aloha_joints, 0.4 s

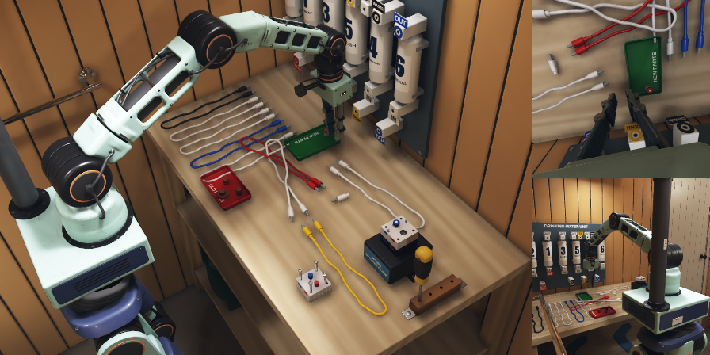R joints -5 60 3 62 -4 55 5, 688 80 935, 6 0 -100, -6 100 0, 22. Torso joints 444. Base. Camera -32 -977 2037, 31 64 -70, 86 -50 -9
[-0.093, 1.048, 0.057, 1.075, -0.066, 0.958, 0.091, 0.16, 0.444, 0.000, 0.000, 0.000]

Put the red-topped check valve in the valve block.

[-0.212, 1.154, 0.029, 0.910, -0.059, 0.995, 0.252, 0.16, 0.444, 0.000, 0.000, 0.000]
